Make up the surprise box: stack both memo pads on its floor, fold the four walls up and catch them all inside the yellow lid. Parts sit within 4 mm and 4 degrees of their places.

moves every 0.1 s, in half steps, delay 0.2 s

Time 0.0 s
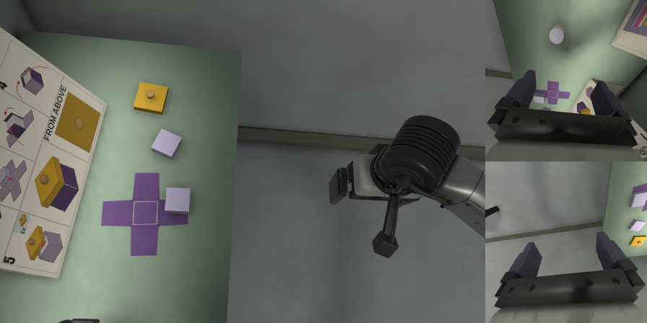C569 R567662298500600500400500503094e629630245 L462689238500600500400500502094e406656179

hold
B503500501
B512500504
B524499509
B536499513
B546499517
B555498520
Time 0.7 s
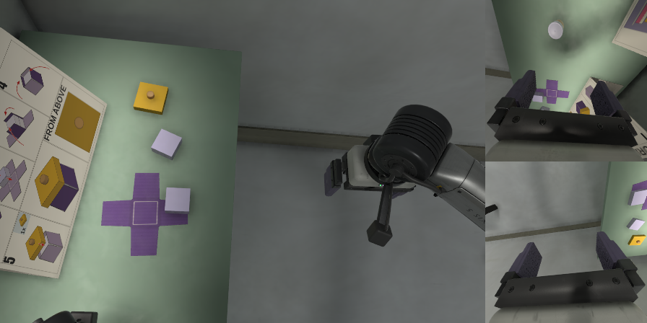C569 R565663306500600500400500500094e627630255 L461690244500600500400500500094e406656185

B562497523
B566495524
B568494525
B568493525
B564492524
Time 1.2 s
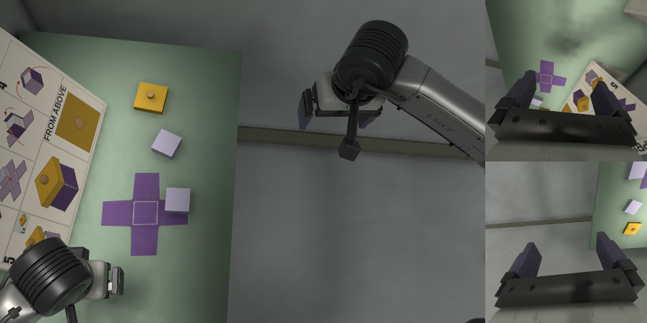C569 R554662339500600500400500492094e620630293 L455689268500600500400500492094e406656204

B559492522
B552492519
B543492516
B533494512
B521496508
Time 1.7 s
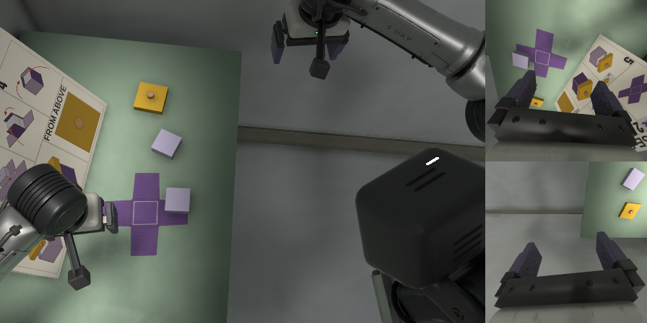C569 R544662368500600500401500485094e613630327 L451689291500600500401500484094e407656222

B509498504
hold
hold
hold
hold
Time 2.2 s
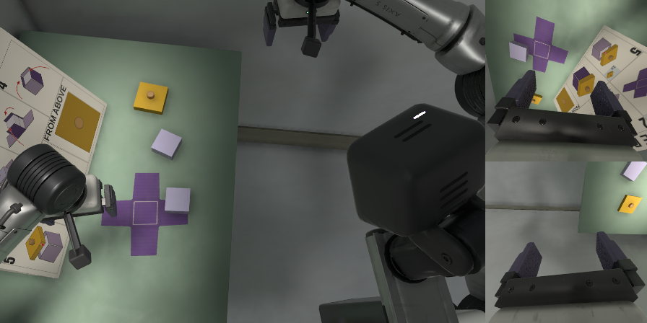C569 R542663372500600500401500483094e612630333 L450689294500600500401500483094e407656226

hold
hold
hold
R500526470500502500500 L522522511500504500482
R499554444500504500500 L546544523500506500500
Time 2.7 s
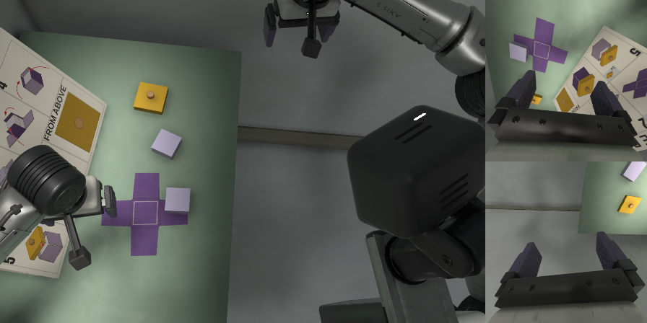C569 R542662373500600500401500483094e612630333 L450689294500600500401500483094e407656226

R500574425500506500500 L564558529500508500500
R500578420500506500500 L567560532500510500500
R498578417498506501500 L566562535500510500500
R498578417498508501500 L566564535502510499500
R498578417500508500500e512520505 L568564534502510499500e523496588
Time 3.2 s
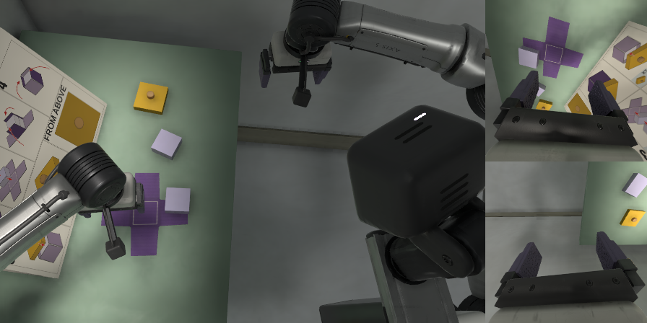C569 R541680355500600501401500488094e621635335 L465703301500600499400499490077e409654243

R500578416500506500500e505520504 L567562532500510500500e526498590
R499576419498506501500e498524505 L566560533500508500500e532506592
R498574421497506499500 L563558532502508499500e534514584
R499564430497506499500 L555550527502508499500
R499552444 L543540520500506500500
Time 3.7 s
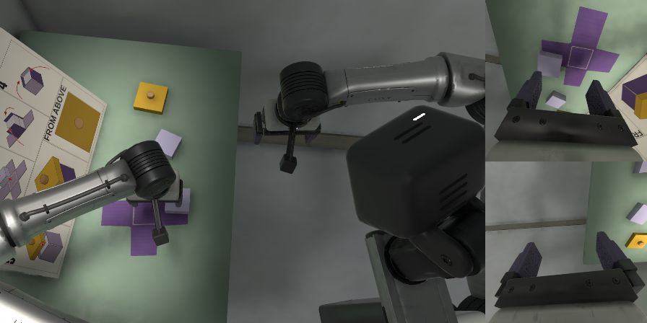C569 R541700333500600500400500494094e622641336 L482720310499600500400499498076e416655266

R501530468500502500500 L525524512500504500500
hold
R497500499
L498498501
hold
